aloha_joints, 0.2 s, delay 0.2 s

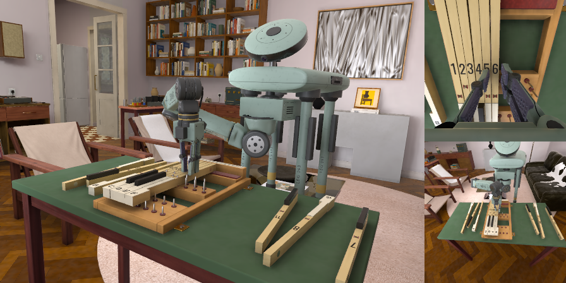R joints 64 106 -66 118 -62 104 -129, 596 -8 969, -5 0 -100, -16 99 1, 24. Torso joints 591. Base. Camera 1246 670 1229, -73 -66 -18, -67 74 4
[1.117, 1.853, -1.159, 2.054, -1.080, 1.808, -2.253, 0.20, 0.591, 0.000, 0.000, 0.000]

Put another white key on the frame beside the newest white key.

[1.115, 1.859, -1.153, 2.048, -1.073, 1.811, -2.248, 0.20, 0.591, 0.000, 0.000, 0.000]
